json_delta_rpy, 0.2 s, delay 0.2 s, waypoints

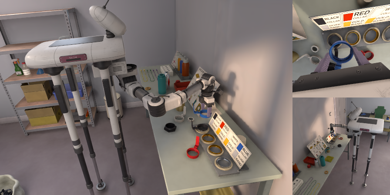R 700 -211 981, 0 0 -100, 6 -100 0, 70. Base. Camera 215 -1219 1669, 10 88 -46, 99 -15 -8

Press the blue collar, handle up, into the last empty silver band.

{"arm": {"position": {"x": 0.2, "y": 0.5, "z": 0.0}, "rotation": {"roll": -0.1, "pitch": 0.0, "yaw": 0.0}, "grip": 0.55}, "base": {"forward": -2.9, "left": -17.5, "turn_left": -1.4}}
